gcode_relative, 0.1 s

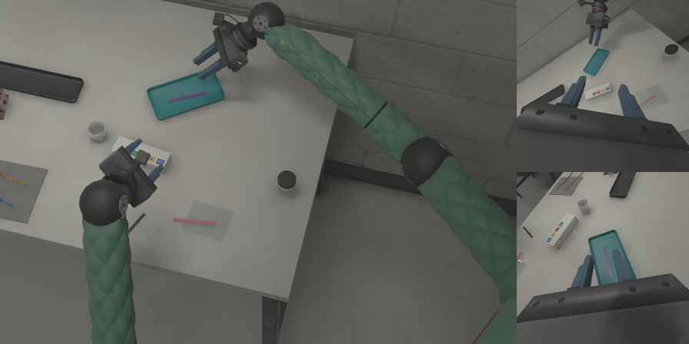R 1107 -107 117, 29 74 -61, 93 -36 0, 36. L 881 168 273, 49 -68 -55, -83 -16 -54, 59. Camera 54 468 1746, 39 -28 -88, -58 -81 0

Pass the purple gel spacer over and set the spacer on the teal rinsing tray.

T1 G91 G1 X-1.0 Y-2.9 Z2.7
T2 G91 G1 X0.0 Y-0.2 Z0.0
